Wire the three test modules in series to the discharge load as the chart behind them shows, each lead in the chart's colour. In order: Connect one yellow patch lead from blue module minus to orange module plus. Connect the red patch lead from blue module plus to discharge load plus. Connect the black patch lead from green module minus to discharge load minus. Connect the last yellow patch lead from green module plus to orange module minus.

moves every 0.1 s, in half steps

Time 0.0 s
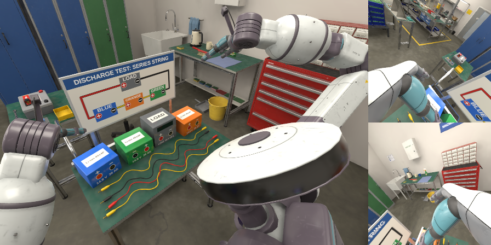C537 R535564461442566547566505575119t521486652i530630654m506630655e659554406 L395607368510560580593466513119t521513652i530370654m506370654e411642243

hold
B497499495
B488498482
B477496465
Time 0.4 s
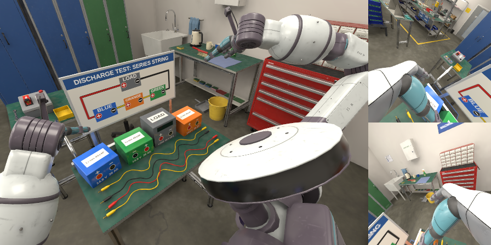C537 R542564462444567549569505572119t521486652i530630654m506630655e662554403 L399608373514560579593465510119t521513652i530370654m506370654e412642246

B467494449
B459493439
B455493433
B456493433
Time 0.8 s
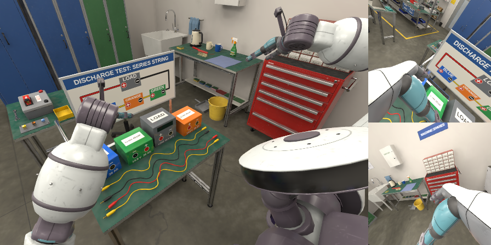C537 R592564459453566558581505559119t521486652i530630654m506630655e696554381 L436607398527560575594466493119t521513652i530370654m506370654e422642269

B460493439
B468494450
B477496465
B489498482
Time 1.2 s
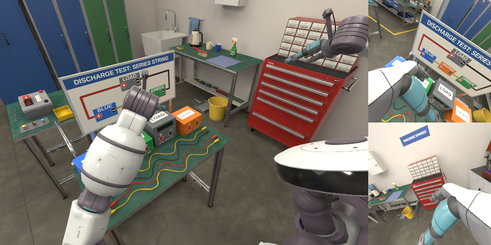C537 R627564450461566564588506548119t521486652i530630654m506630655e722554357 L464606411537560571592467481119t521514652i530370654m506370654e434642288

hold
hold
hold
hold
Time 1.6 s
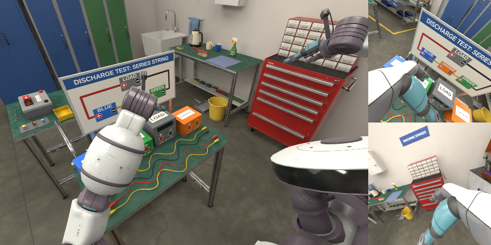C537 R625564451462567564588505548119t521486652i530630654m506630655e723554356 L462607411537560571592466481119t521514652i530370654m506370654e434642289

hold
hold
hold
hold
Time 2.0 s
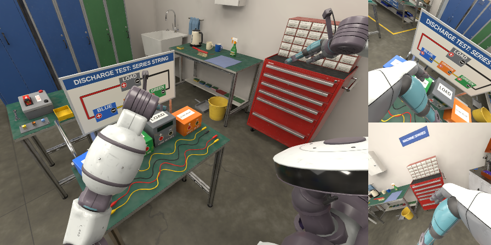C537 R626564451462566564588505547119t521486652i530630654m506630655e723554356 L463607411537560571592466481119t521514652i530370654m506370654e435642289

hold
hold
E504499
E524492
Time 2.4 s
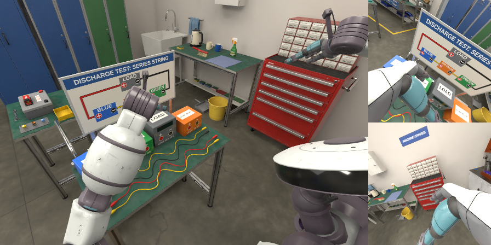C537 R626564451462566564588505547119t521486652i530630654m506630655e723554356 L463607411537560571592466480119t521514652i530370654m506370654e435642289

E553482
E581472
E592468
E582472
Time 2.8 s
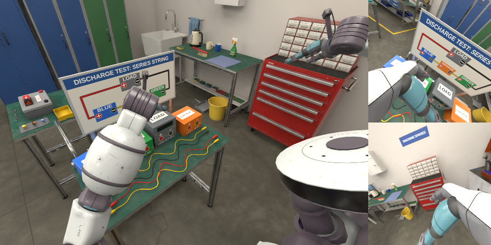C537 R626564451462566564588505547119t521486652i530630654m506630655e723554356 L463607411537560571592466480119t521514652i530370654m506370654e435642289

E553482
hold
hold
hold
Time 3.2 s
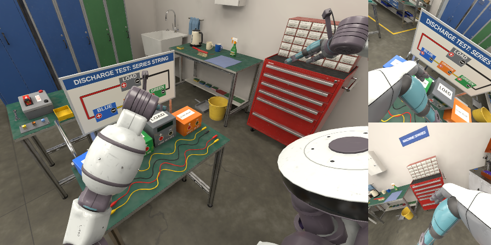C537 R626564451462566564588505547119t521486652i530630654m506630655e723554356 L463607411537560571592466480119t521514652i530370654m506370654e435642289

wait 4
Li498500500m500510500
Li496500500m500537493
Li493500499m501565468
Li494500499m502562450
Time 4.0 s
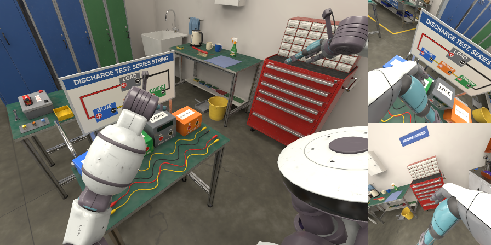C537 R626564451462566564588505547119t521486652i530630654m506630655e723554356 L463607411537560571592466480103t521514652i526371653m505409646e435642289

Lm503537448
hold
Li499500500m501502488
Lm500500496
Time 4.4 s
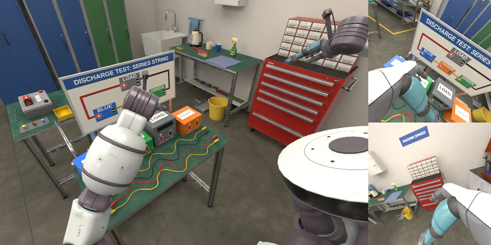C537 R626564451462566564588505547119t521486652i530630654m506630655e723554356 L463607411537560571592466480085t521514652i522370653m508445595e435642289

Lm500500498
Rm500499500
Ri497500500m500482500
Ri494500500m500450485
Ri493500499m502433457
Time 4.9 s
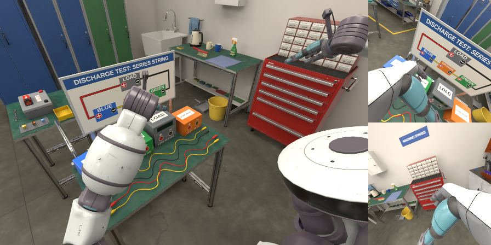C537 R626564451462566564588505547112t521486652i527629653m506609653e723554356 L463607411537560571592466480085t521514652i521371653m508445593e435642289

Ri494500499m503446442
Rm503474455
Ri499500500
Rm500498493
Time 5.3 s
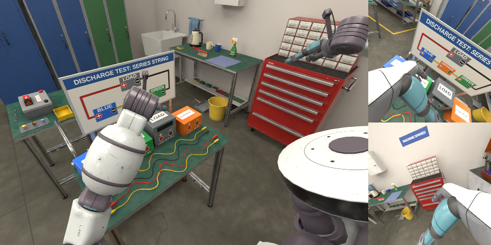C537 R626564451462566564588505547086t521486652i521629653m509555595e723554356 L463607411537560571592466480085t521514652i521371653m508445593e435642289

hold
Rm500500499
hold
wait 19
R497516500497490497500t500503501i500491502 L494508489499504501500t500497501i500509502
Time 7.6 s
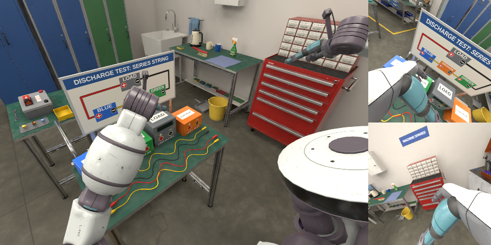C537 R626564451461567564588505548085t521486652i522629653m509554593e723554356 L463607411537560571592466480085t521514652i522371653m508445593e435642289

R494534500496478496500t500506502i500487502 L489516476497508503500t500494501i500513502
R489556500494466492500t500509501i500486501 L484524461496512504500t500491501i500515501
R480570501492456488500t500511501i500488500 L480532451493514507500t500490500i500512500
R468584503492448485500t500511500i500490500 L475538442493518510500t500490500i500510500
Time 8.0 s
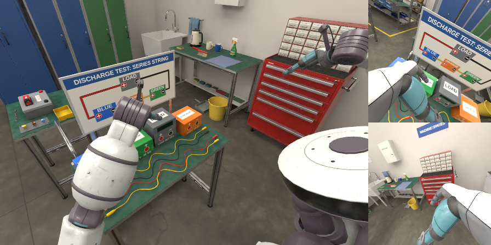C537 R622577450451573548572502570065t522497654i522612654m509554593e730568362 L459613402540564565591470473065t522503653i522389654m508445593e433645279

R459592506495446485500t500510500i500489498 L474544437495520512500t500489500i500510497
R452594508495448485500t499510500i500489492 L472546436493520513500t500489500i501511491
R448592509498452485500t500510499i502489486 L472546436492520514500t500489499i502511486e498510408
R445590512501456484500t500510495i503491483 L472548436492518517500t500490495i502509484e501504408
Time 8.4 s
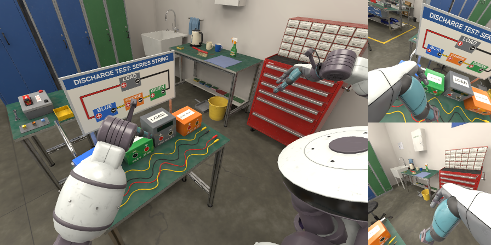C537 R612598451446580526541498591045t521510653i523596644m509554593e734585371 L454623388542572556590478461044t522490653i523404643m508445593e432649261

R442590512504458487500t501510489i502491488 L474550437494516519500t501489487i502509489e505506409
R438588514504460487500t502509485i502491495 L474552440492516520500t502489482i501509495e508504412
R437586515507462487500t502509484i501490499 L474552443490516523500t502491485i502510499
R435586514508466486500t501509490i501490500 L472554444490516526500t501492492i501510500
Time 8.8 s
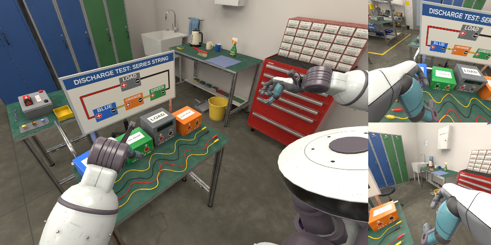C537 R598616453449585513512491599026t524523636i525584635m509554593e732592381 L448634375535581547587490452025t524476635i526416635m508445593e434650242

R434586512508468486500t500510495i500495500 L475556444490514526500t500491497i500505500
R434586510511470485500t500509499i500496500 L474556446488512527500t500491499i500504500
R434586510512472484500t500507499i500498500 L475556447486512530500
R434586507513474482500t500506500 L474558449484512532500t500496500
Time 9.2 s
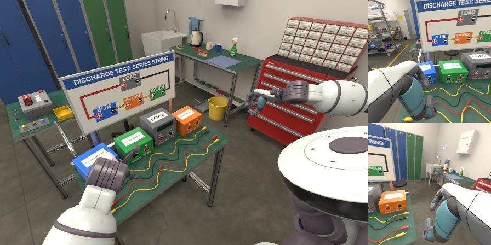C537 R585635455457590509488484598013t524533633i526579635m509554593e726598395 L442647363520591536583504444013t524467633i526421635m508446593e437648226

R434586507513474480500t500502500 L475560450483510533500t500499500
R432586503516474477500t500502500 L476562453482510535500t500499500
R433588498517476472500t500503500 L477562454480510536500t500497500
R435590494520476470500t501500499i501498499m500500499 L477566457477508536500t500500499i500502499
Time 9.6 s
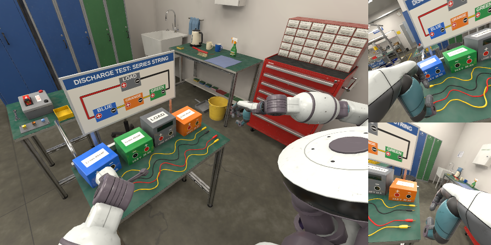C537 R571654455472595513466478591010t524537634i526579635m509554593e713615414 L436660352498598522576516437011t524464633i526421635m508446593e440645214

R436590493521476465500t501500500i500500499m499500500 L479568458476506538500t501498499i501504499m500500498
R437592488523478461500i500499500m499500500e398628572 L482570461475504536500t500498500i500501500m501500500e508498480
R439590484524478459500t500503499i500498499m500500499 L483570465474504534500t500499500i500501500
R446580485521480462500t500505498i501495499m501499496 L485566472478504529500t500499501i500498501m500500501
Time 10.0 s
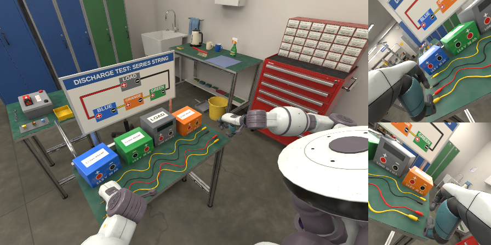C537 R559673453495597525444476580008t524537633i526577635m508554592e693641429 L431675343473596504569522431008t524463633i526423635m509446592e442645210

R456570486517484467500t500501500i500501500m501500500 L489560476482502522500i500498500
R470552488513490474500m500500502 L495542485488500516500
R481536491509494484500 L498528490492500509500
R491518495504496493500 L500514494496500504500
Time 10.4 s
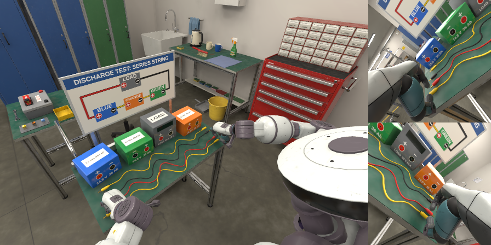C537 R554683451509594533435480573008t524538633i526578635m508554593e679654433 L429683340464593497566523429009t524463634i526421635m508446593e443648210

R499506499
hold
hold
R497506503 L497504506
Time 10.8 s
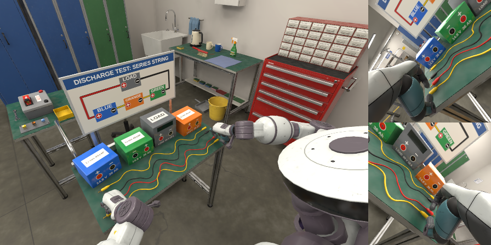C537 R554684451509594533435480573008t524538633i526579635m508554593e679655434 L429683340463593497566524429009t524463634i526421635m508446593e443648209

R492512506499500499500 L492508512500502500500
R488518510498502496500 L489510517
R486520512498502496500 L488512519
R488524510497500497500 L489518515
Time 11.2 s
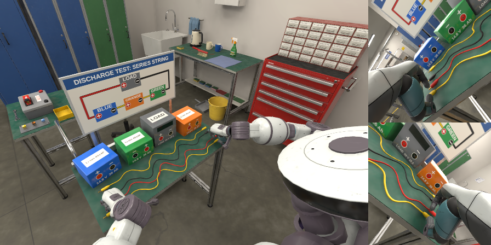C537 R551688453512594532435483574008t524538633i526579635m508554593e676658434 L426686343463593497565523428009t524463634i526421635m508446593e443651212

R492526506 L495522509500502500500
R497524503 L499520504
R500518500 L499516501
R500512500e503496500 L500514500
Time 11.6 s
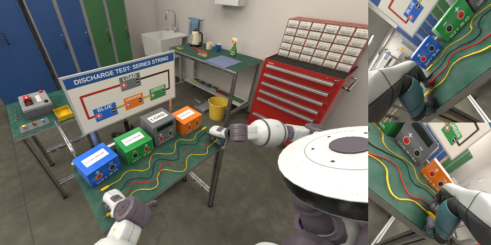C537 R551692454512594531435483574008t524538633i526579635m508554593e675660434 L426689344463593497565524427009t524463633i526421635m508446593e443652213

R500510500 L500512500
hold
Rt500499501
hold
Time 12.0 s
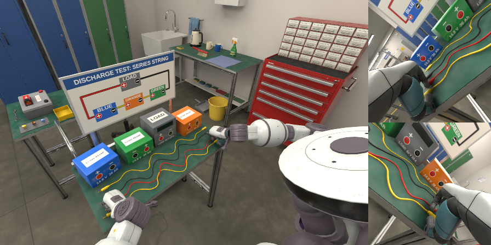C537 R551692454512594531435483574007t524539632i526579635m508554593e676659434 L426690344463593497565523427008t524461632i526421635m508446593e443653213

hold
R501504499499502499500t501498502 L501504499497498497500
R504500496496504496500 L504502496493494493500t501502502
R505500494494504495500t501497503 L507502493490492490500e491498519
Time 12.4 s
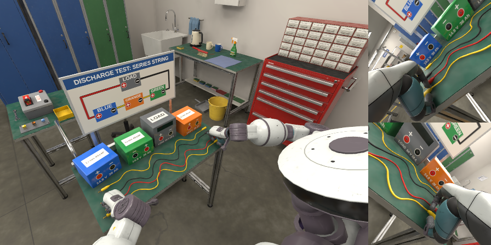C537 R551692453514595529436486575008t524538633i526579635m508554593e675659434 L427690344467594494567519428007t524461633i526421635m508446593e443653214

R507500493493506493500 L508502491488492489500
R507500490493506493500 L510502490488492489500
R505500491493506493500 L510502490488492489500t501502501
R505500494494504495500 L505502491488492492500
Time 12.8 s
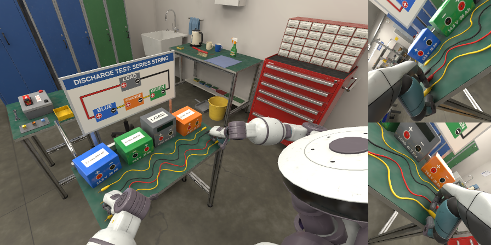C537 R553692451519595523438493578009t525537634i526579635m508554593e672660435 L429690341474595485572508431010t525463634i526421635m508446593e441653218

R503500497496504496500t500502500i500499501 L503504494490494493500t500498499i500501500
R501502499t499506499i500496501 L500506497t499494499i500504500
R500504500 L499508499i500504501
Rt500505499i501495500 Li500504501
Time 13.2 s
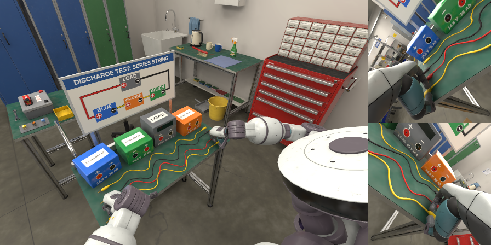C537 R554692450520595522439495579002t524542634i526575636m508554593e671660436 L430690340477595482574505432002t524458633i527425635m508446593e440654220

Ri501494500 Lt500498500i500504501
Rt500502500 Lt500498500i500505500
Rt500502500i500495500 Lt500497500
Rt500500499i500499499m500500499 Lt500501500i500499500
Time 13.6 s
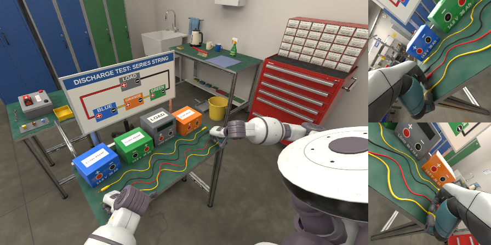C537 R553692450520595522439495579000t524544634i527571636m508554593e671660436 L430690340477595481574504433000t524457634i527429635m508446593e440654220

Rt501503497i501497497m500500497 Lt500499499i500502499
Rt501505496i501495496m500499496 Lt501496498i501504498m500500496
Rt501505498i501495498m500500496 Lt501494497i501506498
Rt500503499i500497499m500500496 Lt501493496i501507497m500500496
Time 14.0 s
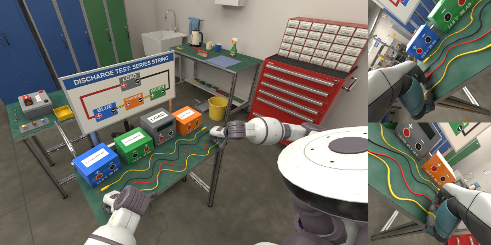C537 R554692450521595522439495579000t524543633i527571635m508554589e671660435 L430691340477595481574504433000t524457633i527429635m509445589e440654220

R500496500499498499500t500504499i500496499m500500496 L500498500500502500500t501492496i501508496m500500496
R500492500499494499500m500500496 L500492500499506499500m500500496
R500486500499490501500m500500496 L500482500500510497500i501508497m500500496
R499480499499486501500t501505498i501495498m500500496 L500472500500512497500t501495498i501505498m500500496
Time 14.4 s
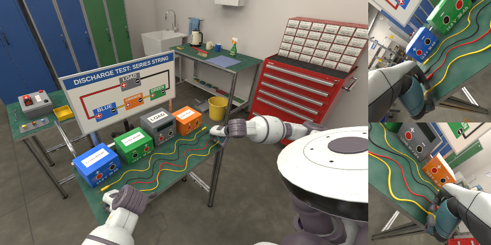C537 R553690450519596522435496576000t524543633i527571636m509554584e672659435 L430688340477596482570503429000t524456633i527429635m509445584e440653219

R494470500497480500500 L501462501500518497500t501496499i501504499m500500496
R490464505496474499500m500500496 L500454506500526497500m500500496
R482462508494468500500m500501497 L498450517501530496500t501495498i501504498m500500497
R475464507494466500500t501506498i501494497 L497454527500532494500i501505497m500499497
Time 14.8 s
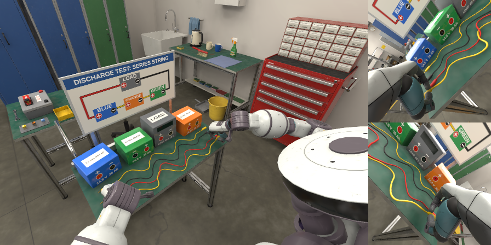C537 R550683451516596523421499561000t524543633i527571636m509555579e675654436 L430678343476596486556502417000t524456633i528429636m509445580e440648217

R476476508494464500500t501507497i501493496m500501499e509478502 L498466528500534494500t501494497i501506497
R482486508494464500500t501508497i501492496e514476499 L497480527500534494500t501493496i501507496
R485494505494464500500t502509496i502491495 L498490526501534493500t501492496i501508496
R483494506496464502500t502510496i502490495 L498492528501534493500t501491495i501509495
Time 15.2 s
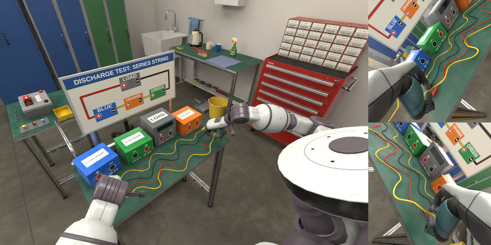C537 R546680453511597523408501539000t524544633i527571636m509555579e676651436 L429674349477597491533499406000t524456633i527429635m509444578e439647218

R479496508494464500500 L497496535500534494500
R478498509494464500500 L496498540500534494500e492506523
R475500509493464502500t502510495 L495502544500534494500t502491496e491506530
R472502510493464502500 L496502545501534493500
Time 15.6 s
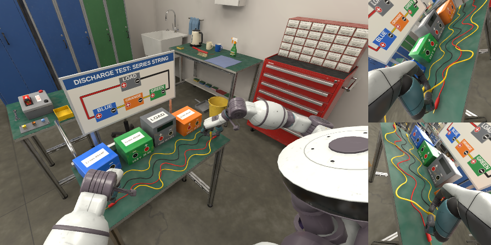C537 R541680454505598521401502513000t524544633i527571636m509555579e675650437 L429674358479598496508498400000t524456633i527429635m509444578e438648223

R469502510494464500500 L499502545501534493500
R468504511494464500500 L497502544500534494500
R467502513494464500500 L495504541500534494500
R468502514496464499500 L496504537501534496500
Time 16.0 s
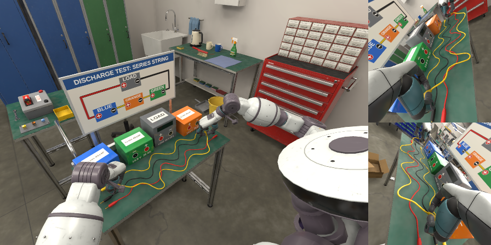C537 R534680457500598517401502486000t524544633i527571636m509555579e668653439 L428675367483599501483498402000t524456633i527429635m509444578e436651233

R468502511496464499500 L496504531501534496500
R469502510494464500500 L494504530500534494500
R468502511494464500500 L493508543500534494500
R468504511494466497500 L491514554500532494500
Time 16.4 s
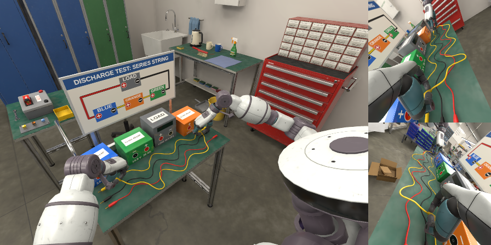C537 R527681459496599513408501460000t524544633i527571636m509555579e658656441 L427676375487599505458499409000t524456633i527429635m509444578e435654243

R468504511496468499500 L488516554498530496500
R472502510496472499500 L489516544498526496500
R479500508497478500500 L493512531500522497500
R485500505499484499500e470496505 L494508521500516500500e498498534
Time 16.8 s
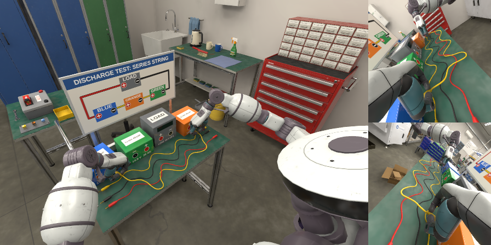C537 R521681460494599509418500443000t524544633i527571636m509555579e647658443 L425679384491599506442500418000t524456633i527429635m509444578e435657257

R492498503499490499500 L496504513500508500500
R496498502500494500500t502508496i502492495 L497502506500504500500
Rt501505498i501494497 Lt502494498i501506497
Rt501504498i500495497 L500500500t502496499i501504498
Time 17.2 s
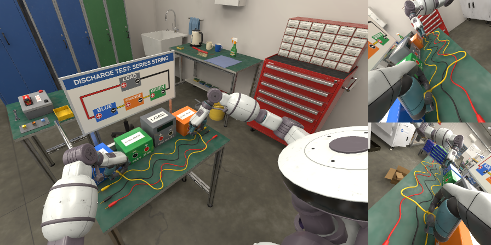C537 R520681461494599509420500440000t524544633i528570636m509555579e644657444 L424680385491599506440500420000t524456633i527429635m509444578e435657260

hold
Lt501496498
hold
R499500501501500501500 L499500501501502501500
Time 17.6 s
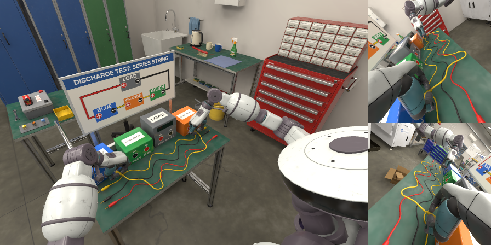C537 R520681461494599509420500440000t524543633i527570636m509555579e644657444 L425680385491599506440500420000t525456633i527429635m509444578e434657260

R496500504504498504500 L497500503503504503500
R495502509507496507500 L496500504506506505500
R493502510509494508500 L493500505507508510500
R492502509510494510500 L492498506507508510500
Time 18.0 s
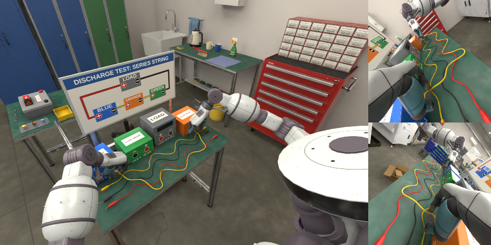C537 R519682463489598514422500438000t524543633i527570636m509555579e645658443 L423680386487598511436500423000t525456633i527429635m509444578e435657260

R492500509509496508500 L493498505506506508500
R493500510506498505500 L495500506504504504500
R493500510 L492502506503502503500
R493502507 L490502507
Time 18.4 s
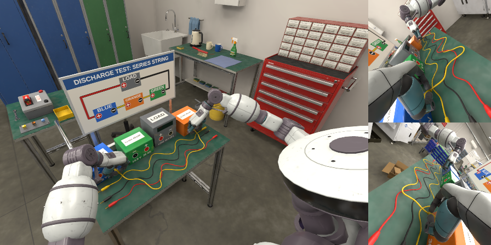C537 R517682465485597517423500437000t524544633i527570636m509555579e645659443 L421680388484598514434500425000t525456633i527429635m509444578e435658260

R493502507 L492502506
R493502507503500500500 L495500506501500501500
R495502506506500503500t500505498i501495497 L496500504503500503500
R496500504507500507500t499506498i501494497 L497502503507500507500
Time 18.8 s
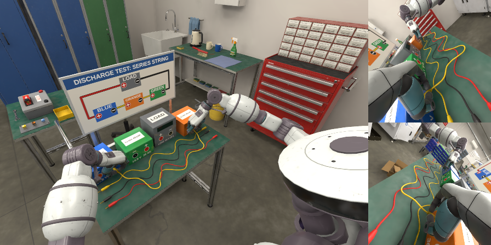C537 R516682466484597520423500436000t526543633i527570635m509555579e644659443 L420680389482597516434500425000t525456633i527429635m509444578e435658261

R499498504509500508500t499507497i501493496 L499502501509500511500
R499498504510500510500t500508497i502492496 L500500500512500514500
R499498501512500511500t500509496 L500498500512500514500
R499498501509500508500t500510495i502491495 L500500500509500508500
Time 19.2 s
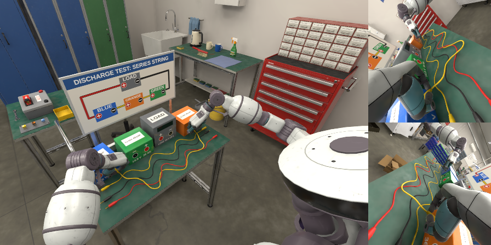C537 R516682466478594527423500436000t526543634i528570636m509555579e648660442 L420680389473594523434500425000t525457633i527429635m509444578e435659256

Rt499510495 L500500500504500504500
L497500500
hold
hold
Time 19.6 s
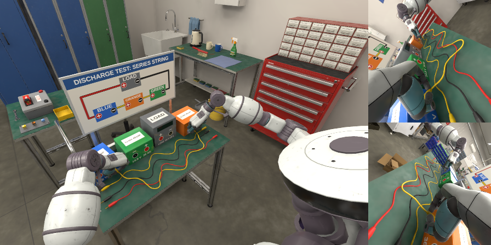C537 R516682466477593527423500436000t526543634i528570636m509555579e649660442 L420679389472593524434500425000t525457633i527429635m509444578e435659255

R497500503 Lt500494497i501505497
R499500501 Lt500496498i501504498
R504500496 Lt500495498
R508500491499502499500 Lt499496498i500504498
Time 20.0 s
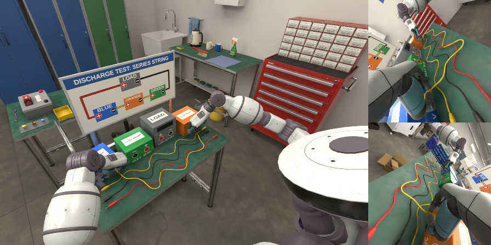C537 R516682466477593527423500436000t524544633i528570636m509555579e649660442 L420680389473593524434500425000t525457633i528429635m509444578e435659255

R511498485494504495500t500508497i501492496 Lt499495498i500505497
R509496487487506491500t500505498i500495497m500501499 Lt500494497i501506497
R505494491484506488500t501504498 Lt500493497i501507496
R501494496484506488500 Lt500494497i501505497
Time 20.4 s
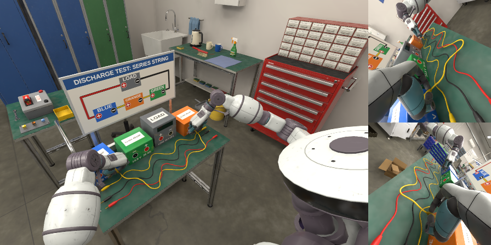C537 R518681463485597520420500440000t524544633i527571636m509556578e648659442 L420680389473593524434500425000t525457633i527429635m509444578e435659255

R500496497490504490500 Lt500496498i501504498
R501498499494502495500 Lt500495497i501505497
Lt500494497i501506497
Lt500495498i501505497
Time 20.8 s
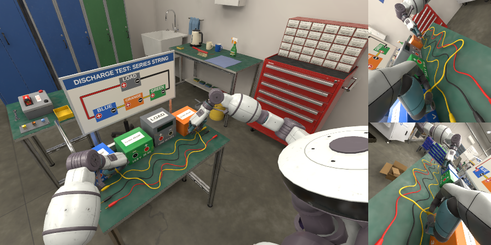C537 R519680462488598516419500441000t524543633i527570636m509556578e646659443 L420679389472593524434500425000t525457633i527429635m509444578e435659255

Lt500494498i501506497
Lt500495498i501504498
R499502501 Lt500496498
R496504504500496500500 Lt500495498
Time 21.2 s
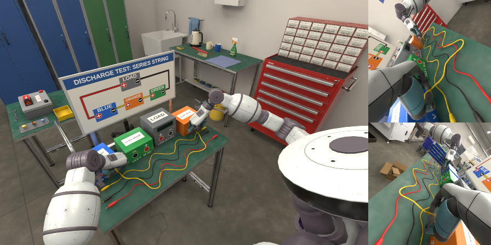C537 R518681463488598516419500441000t524543633i527570636m509556578e646659443 L420679389472593524434500425000t525457633i528429635m509444578e435659255

R495506506500492500500 Lt500496498
R493506507500492500500e487496505 Li500504498
R492504509500492500500
R492502509
